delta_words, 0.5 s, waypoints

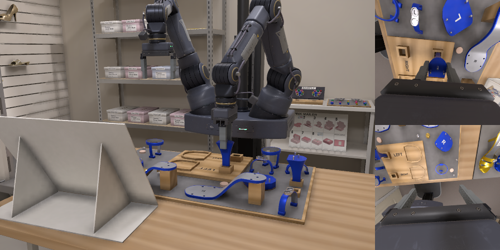R -110 91 1286, 0 100 0, -91 0 41, 110. L 119 297 1063, 0 100 0, -40 0 -92, 43. Base. Camera 1199, 0 22 98, 100 2 0

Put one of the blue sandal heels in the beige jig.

R right 0 tipaway 0 L down 15 tipaway 0 close 4 B500500500
